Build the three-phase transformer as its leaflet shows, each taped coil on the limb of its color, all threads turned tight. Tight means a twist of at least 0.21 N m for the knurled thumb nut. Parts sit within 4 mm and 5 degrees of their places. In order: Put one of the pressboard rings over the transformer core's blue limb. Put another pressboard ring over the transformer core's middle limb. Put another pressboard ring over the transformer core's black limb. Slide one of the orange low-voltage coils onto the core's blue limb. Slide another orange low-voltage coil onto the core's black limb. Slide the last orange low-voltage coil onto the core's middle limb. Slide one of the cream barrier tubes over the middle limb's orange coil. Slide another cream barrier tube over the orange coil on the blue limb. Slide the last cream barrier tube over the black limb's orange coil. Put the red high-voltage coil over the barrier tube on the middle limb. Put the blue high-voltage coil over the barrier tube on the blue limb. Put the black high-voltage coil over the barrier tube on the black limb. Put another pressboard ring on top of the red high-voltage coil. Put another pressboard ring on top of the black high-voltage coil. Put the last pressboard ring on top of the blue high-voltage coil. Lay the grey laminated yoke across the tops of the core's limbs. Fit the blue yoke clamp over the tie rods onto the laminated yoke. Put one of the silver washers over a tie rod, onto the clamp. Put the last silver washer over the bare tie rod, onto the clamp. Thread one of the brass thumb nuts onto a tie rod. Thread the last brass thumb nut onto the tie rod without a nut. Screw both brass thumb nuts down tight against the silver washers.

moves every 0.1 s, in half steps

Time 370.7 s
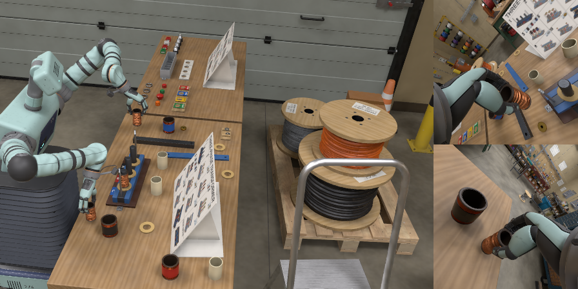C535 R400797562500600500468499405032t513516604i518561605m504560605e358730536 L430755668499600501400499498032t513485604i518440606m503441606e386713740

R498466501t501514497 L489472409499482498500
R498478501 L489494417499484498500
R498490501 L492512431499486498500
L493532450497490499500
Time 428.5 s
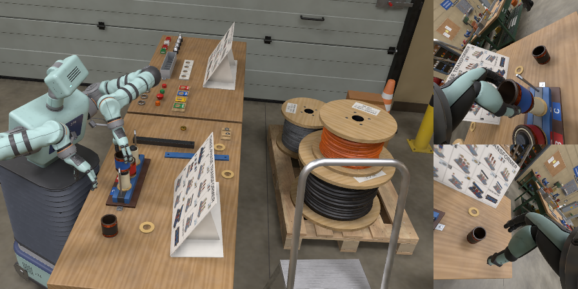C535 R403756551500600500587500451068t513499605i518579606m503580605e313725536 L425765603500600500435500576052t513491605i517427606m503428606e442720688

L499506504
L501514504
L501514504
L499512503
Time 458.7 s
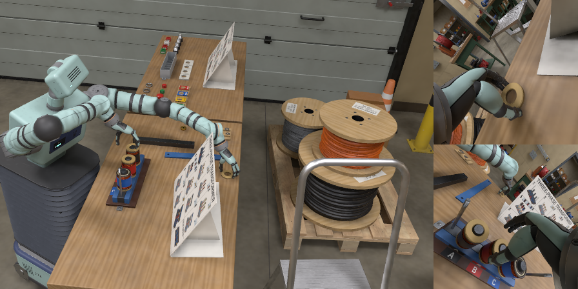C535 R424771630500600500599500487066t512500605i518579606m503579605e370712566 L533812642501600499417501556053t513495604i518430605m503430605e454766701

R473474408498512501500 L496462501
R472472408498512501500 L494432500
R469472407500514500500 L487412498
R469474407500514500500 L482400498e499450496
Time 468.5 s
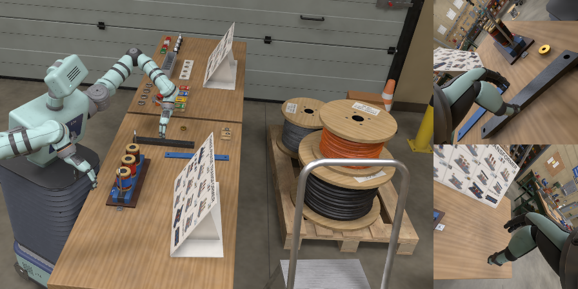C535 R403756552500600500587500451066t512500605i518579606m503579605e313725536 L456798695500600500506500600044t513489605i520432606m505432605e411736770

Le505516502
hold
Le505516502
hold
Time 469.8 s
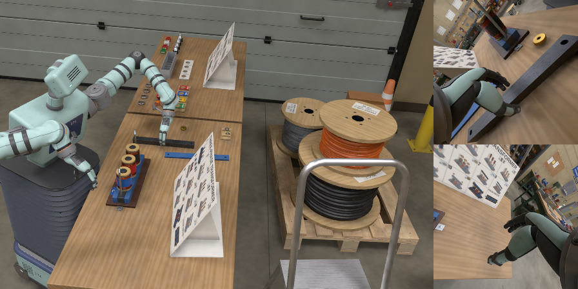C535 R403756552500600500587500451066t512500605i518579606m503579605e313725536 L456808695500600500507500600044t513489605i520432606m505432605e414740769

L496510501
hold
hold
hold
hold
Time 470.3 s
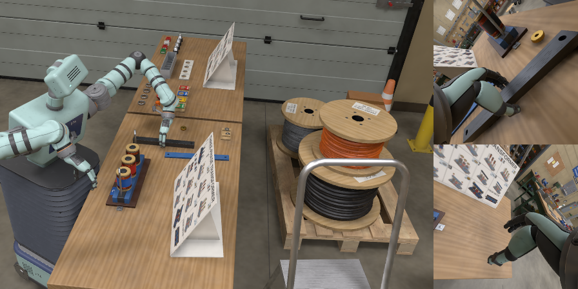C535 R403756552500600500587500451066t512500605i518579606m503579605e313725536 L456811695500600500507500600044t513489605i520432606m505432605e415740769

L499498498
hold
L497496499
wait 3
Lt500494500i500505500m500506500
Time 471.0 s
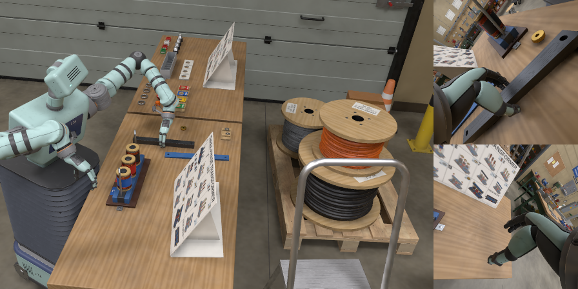C535 R403756552500600500587500451066t512500605i518579606m503579605e313725536 L456811695500600500507500600044t513489605i520432606m505432605e415740769

Lt500489500i500511500m500511500
Lt500488500i500512500m500512500
Lt500489500i500513500m500513500
Lt500497499i500501499m500501499
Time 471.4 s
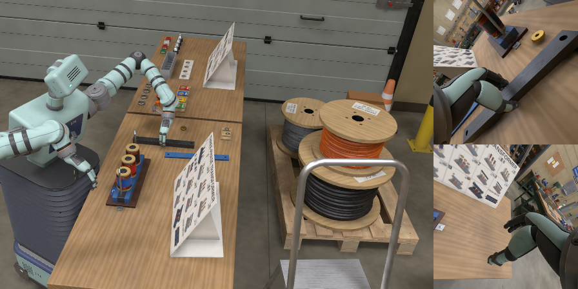C535 R403756552500600500587500451066t512500605i518579606m503579605e313725536 L456811695500600500507500600025t513481605i520444606m505444606e415740769

Lt501484495i499506497m500505496
Lt503470488i498512495m499511493
Lt504465484i498516494m499515493
hold
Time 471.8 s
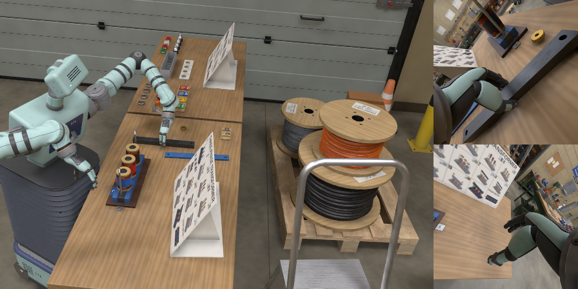C535 R403756552500600500587500451066t512500605i518579606m503579605e313725536 L456811695500600500507500600022t513478604i520444605m505444604e415740769

Lt504465484i498518494m500517493
hold
Lm499517493
hold
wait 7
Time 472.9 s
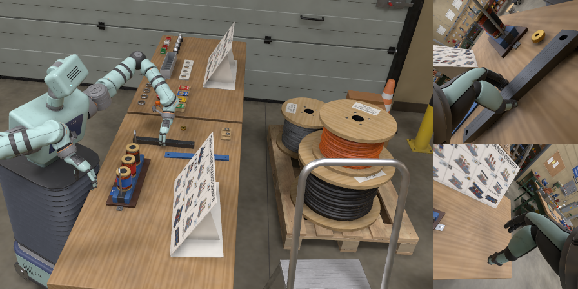C535 R403756552500600500587500451066t512500605i518579606m503579605e313725536 L456811695500600500507500600022t513479604i521444605m506444605e415740769

L497490497
L496480495
L495466493500498500500
L495450493500496500500
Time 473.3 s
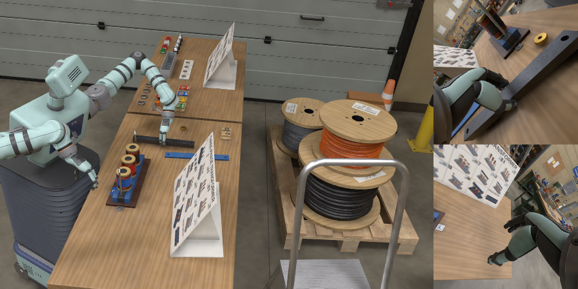C535 R403756552500600500587500451066t512500605i518579606m503579605e313725536 L456808694500600500506500600022t513478604i521444605m506444605e414740769

L492440490499494498500
L488426483499490498500
L485420476500486500500
L484418467500482500500
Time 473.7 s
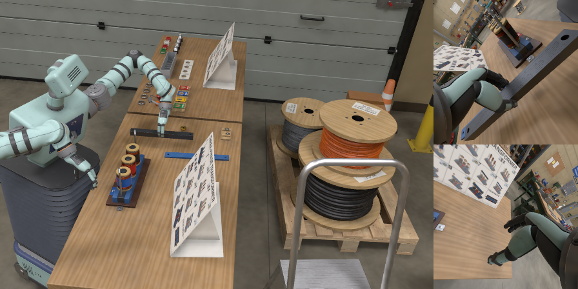C535 R403756552500600500587500451066t512500605i518579606m503579605e313725536 L454794690500600500497500600022t513478604i521444605m506444605e411739771

L485418463500478500500
L481412460500476500500
L479410459500474500500
L479414459500474500500
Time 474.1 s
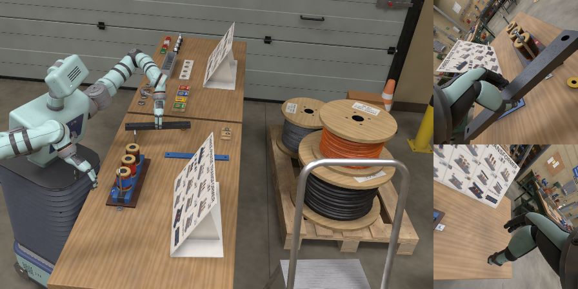C535 R403756552500600500587500451066t512500605i518579606m503579605e313725536 L450777681501600501478499598022t513478604i521444605m506444605e413737769

L480420461498476501500
L481426464498478501500t505465483
L483438466500478500500
L483452466500478500500
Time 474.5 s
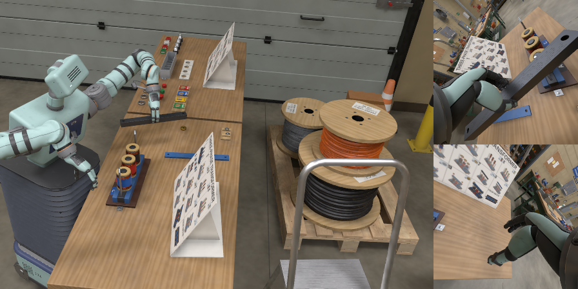C535 R403756552500600500587500451066t512500605i518579606m503579605e313725536 L448765674500600501464500593022t513478604i521444605m506444605e419735765

L480464462500476500500
L479472459500472500500
L478480455497472499500
L476486451497470499500e539476450
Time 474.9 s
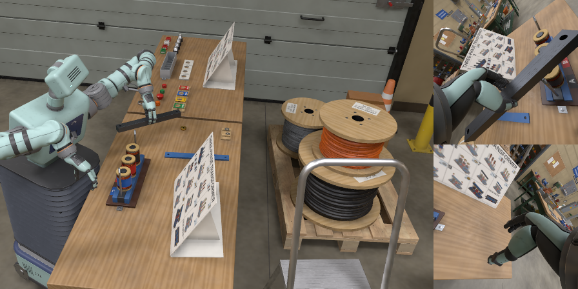C535 R403756552500600500587500451066t512500605i518579606m503579605e313725536 L443761663500600500443500582022t513478604i521444605m506444605e427732757

L476486451500468500500t505465484i496519493e541470441
L474486452500470500500e537468436
L474488452500470500500e533466433
L477488453500468500500e529464426
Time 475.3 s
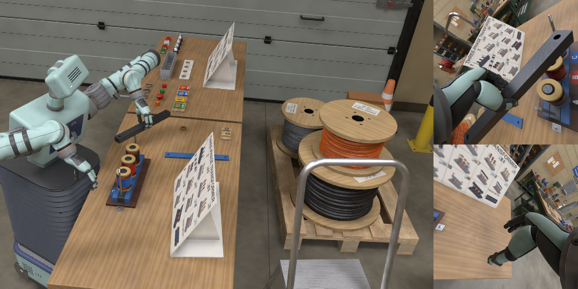C535 R403756551500600500587500451066t512500605i518579606m503579605e313725536 L439761652500600501425499566022t515478604i518443605m505444605e435725743

L477486453497468499500e521462422
L475488454497470499500e512460421
L478488457499472498500e507462423
L479488459499474498500e500464428
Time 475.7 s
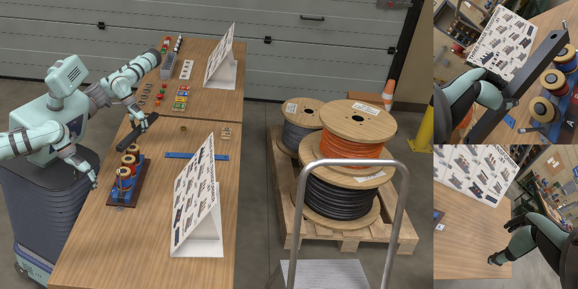C535 R403756551500600500587500451066t512500605i518579606m503579605e313725536 L435761643500600501413500550022t516478605i518443606m505445605e438716726

L480488462498474501500t501466484e493466432
L481486464498476501500e490468438
L482486468499478498500e487472441
L483488470499480498500e485474446
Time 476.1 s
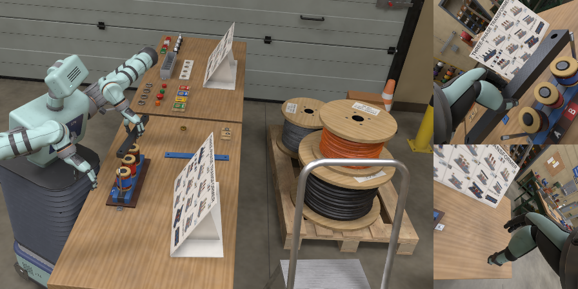C535 R403757551500600500587500451066t512500605i518579606m503579605e313725536 L431761634500600501405500531022t515478604i518443606m505445605e436709712

L484488472498482501500e483478453
L485486476498484501500t500466484e483482457
L488488479500484500500e486486460
L489488481499486498500e485486465
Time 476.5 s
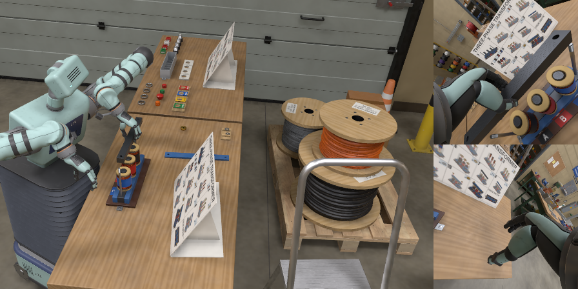C535 R403756551500600500587500451066t512500605i518579606m503579605e313725536 L429761627500600501402500518022t514478604i518443606m505444605e432704702

L488486483497488499500e485488469
L489488487498490501500e489494474
L492488490500492500500e490494478
L493488492500492500500e491494480
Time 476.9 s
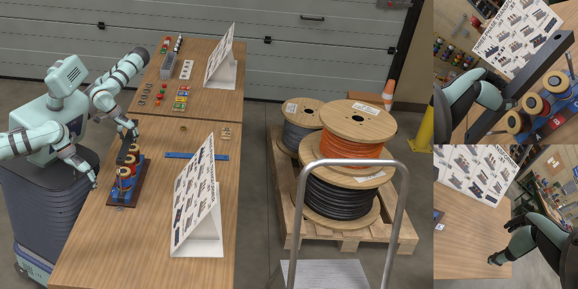C535 R403756551500600500587500451066t512500605i518579606m503579605e313725536 L427760624500600501401500510022t513478604i518443606m505444605e429702696

L494486494497494499500e492496484
L494488496497496499500e493498487
L497488499500496500500e497500491
Le500502494
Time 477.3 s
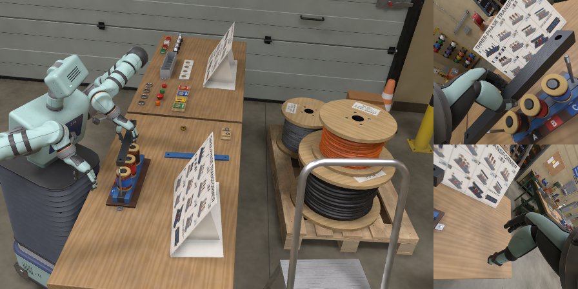C535 R403757551500600500587500451066t512500605i518579606m503579605e313725536 L427760622500600501400500507022t513478604i518443606m505444606e427701693

L497488503
Lt501466484m499517491
hold
hold
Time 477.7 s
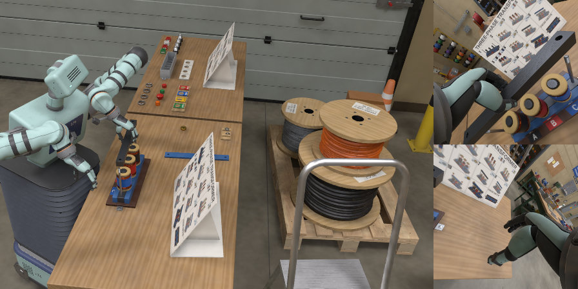C535 R403757551500600500587500451066t512500605i518579606m503579605e312725536 L426760622500600500400500507022t512478604i518443606m504444605e427701693

hold
L498488507
hold
hold
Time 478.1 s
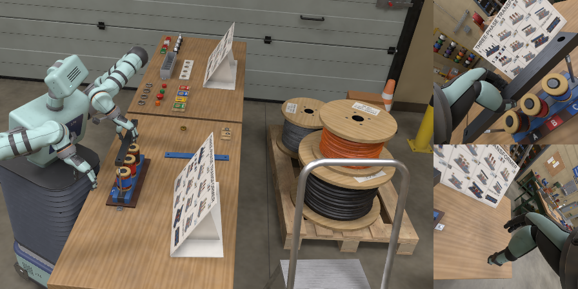C535 R403757551500600500587500451066t512500605i518579606m503579605e312725536 L427761623500600500400500507022t512478604i518443606m504443606e428701693

hold
L495494504499502498500
L495498504499502496500
L497500503499502496500
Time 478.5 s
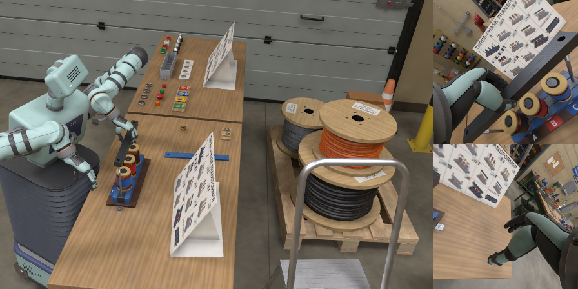C535 R403757551500600500587500451066t512500605i518579606m503579605e312725536 L426762623502600500400502508022t511478604i518443606m504443606e428701693

L497498503
L497498503499502498500
L497496503
hold
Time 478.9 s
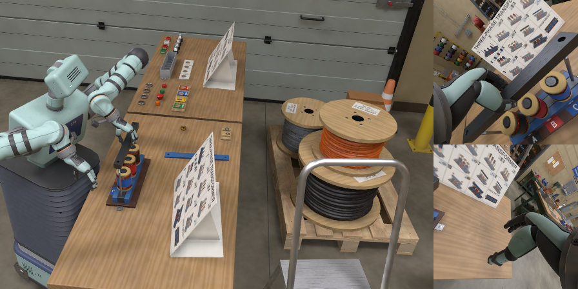C535 R403757551500600500587500451066t512500605i518579606m503579605e312725536 L426764622503600500400503509022t511478604i518443606m504443606e428701692

hold
hold
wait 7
L499492503500498500500
L499498503
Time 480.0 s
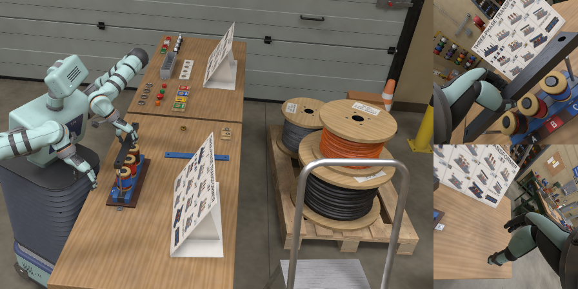C535 R403757551500600500587500451066t512500605i518579606m503579605e312725536 L426765622503600500400503508022t511478604i518443606m504443606e428701692

L497500503
L497498503
L498498505
L498496505
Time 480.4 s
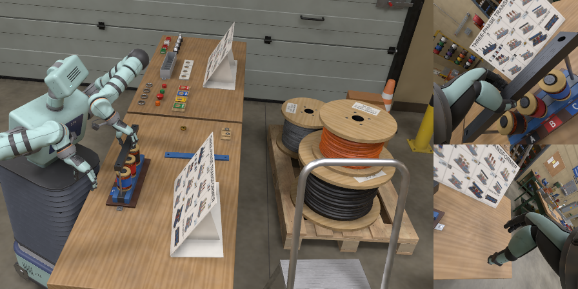C535 R403757551500600500587500451066t512500605i518579606m503579605e312725536 L426767623502600500400503508022t511478604i518443606m504443606e429702691

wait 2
L497488503
hold
L499490503
L499496503
L497500503
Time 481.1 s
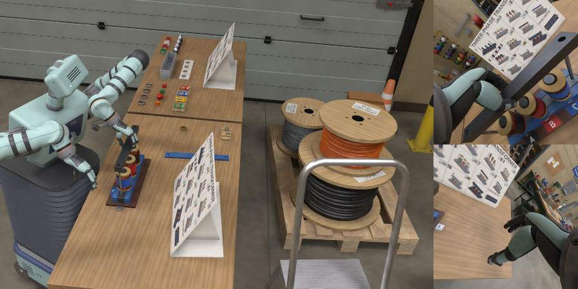C535 R403757551500600500587500451066t512500605i518579606m503579605e312725536 L426768622503600500400503508022t511478604i518443606m504443606e429703691

L497502503
L497502503
L497502503
L497498503
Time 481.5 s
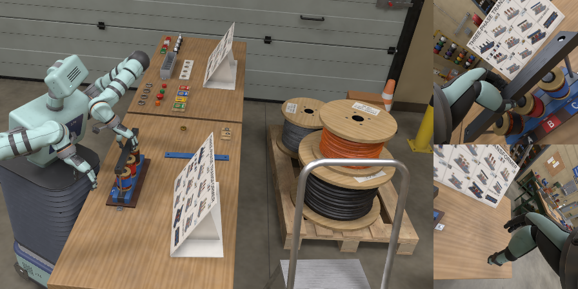C535 R403757551500600500587500451066t512500605i518579606m503579605e312725536 L426771622503600500400503508022t511478604i518443606m504443606e430704690

L498494505t503467485i500519493m500519491
hold
hold
hold
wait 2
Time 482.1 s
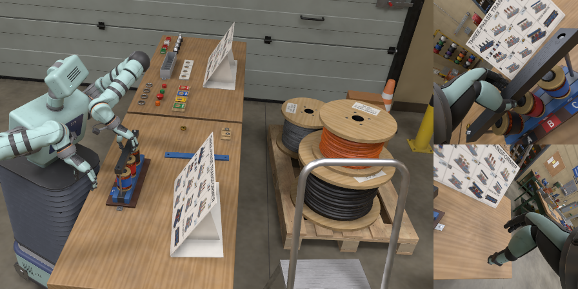C535 R403757551500600500587500451066t512500605i518579606m503579605e313725536 L426772623503600500400503508022t512478604i521444606m505444606e430704689

L496486501506502498500
L496486501509500497500
L499488503506500498500
L502490506
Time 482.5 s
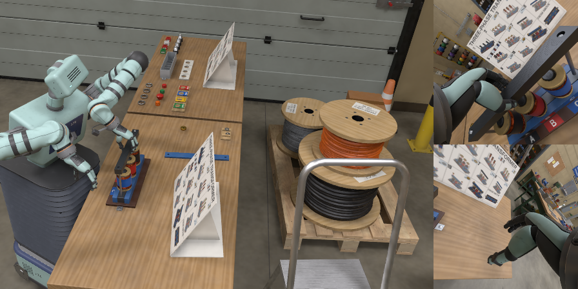C535 R403757551500600500587500451066t512500605i518579606m503579605e312725536 L426772623504600504400504508022t512478604i521444605m505444606e429703688

L503490508
L499488504
L493488498
L487488494
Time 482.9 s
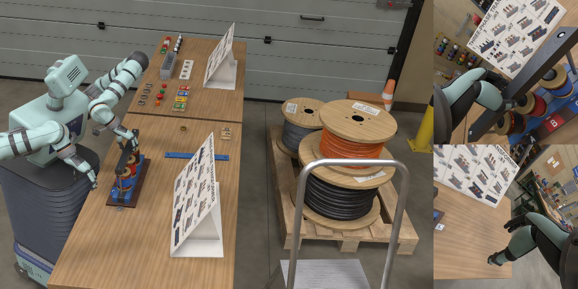C535 R403757551500600500587500451066t512500605i518579606m503579605e313725536 L426772623504600504400503508022t512478605i522444605m505444606e429703688

hold
Lt504466484i496518493
L497488499
L503488497
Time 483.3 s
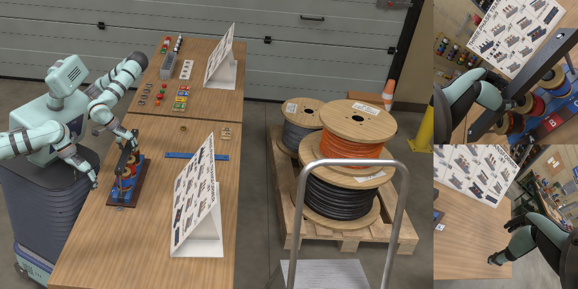C535 R403756551500600500587500451066t512500605i518579606m503579605e313725537 L426772622504600504400504508022t512478604i520444605m505444606e428703687

L504486499
L500486500
L495488504
L489488510
